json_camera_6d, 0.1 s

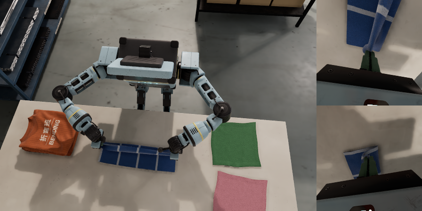R -361 241 1592, 4 43 90, 10 -90 42, 3. L 98 300 1540, 2 44 90, 11 -89 44, 4. Base. Camera 2418, -3 -46 -89
{"right": {"position": [-0.361, 0.241, 1.592], "rotation": [-0.994, -0.078, 0.076, 0.103, -0.900, 0.424], "gripper": 0.003}, "left": {"position": [0.098, 0.300, 1.540], "rotation": [-0.994, -0.089, 0.063, 0.108, -0.892, 0.439], "gripper": 0.004}, "base": [0.000, 0.000, 0.000]}

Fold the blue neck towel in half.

{"right": {"position": [-0.365, 0.263, 1.594], "rotation": [-0.994, -0.081, 0.075, 0.106, -0.897, 0.429], "gripper": 0.000}, "left": {"position": [0.095, 0.325, 1.543], "rotation": [-0.994, -0.088, 0.064, 0.107, -0.891, 0.441], "gripper": 0.000}, "base": [0.000, 0.000, 0.000]}
